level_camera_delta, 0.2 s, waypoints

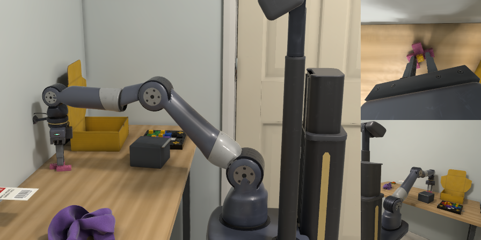R -409 558 1592, 0 100 -1, -16 0 99, 26. Base. Camera 585, 0 26 97, 100 1 0

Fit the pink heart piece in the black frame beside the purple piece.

R500500500500500500474 B500500500
